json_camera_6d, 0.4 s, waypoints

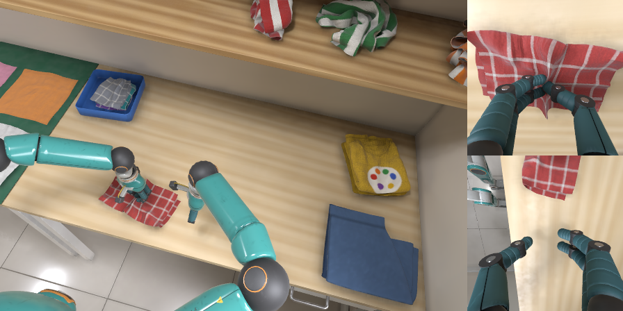R -117 158 990, -19 47 86, 20 -84 50, 39, tips 0 -29 146, 12 28 147, -12 27 146. L -323 137 1107, -4 54 84, -94 -32 16, 0, tips 0 5 142, 12 -6 144, -12 -6 144. Base. Camera 1842, 6 -53 -84
{"right": {"position": [-0.117, 0.158, 0.990], "rotation": [-0.962, -0.264, -0.068, 0.196, -0.843, 0.501], "gripper": 0.039, "thumb": [0.000, -0.029, 0.146], "index": [0.012, 0.028, 0.147], "middle": [-0.012, 0.027, 0.146]}, "left": {"position": [-0.323, 0.137, 1.107], "rotation": [-0.351, 0.782, -0.515, -0.936, -0.317, 0.156], "gripper": 0.000, "thumb": [0.000, 0.005, 0.142], "index": [0.012, -0.006, 0.144], "middle": [-0.012, -0.006, 0.144]}, "base": [0.000, 0.000, 0.000]}

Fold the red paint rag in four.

{"right": {"position": [-0.116, 0.158, 0.990], "rotation": [-0.962, -0.264, -0.068, 0.196, -0.843, 0.501], "gripper": 0.039, "thumb": [0.000, -0.029, 0.146], "index": [0.012, 0.028, 0.147], "middle": [-0.012, 0.027, 0.146]}, "left": {"position": [-0.321, 0.118, 1.076], "rotation": [-0.350, 0.781, -0.517, -0.935, -0.321, 0.148], "gripper": 0.000, "thumb": [0.000, -0.016, 0.128], "index": [0.012, 0.011, 0.135], "middle": [-0.012, 0.011, 0.136]}, "base": [0.000, 0.000, 0.000]}
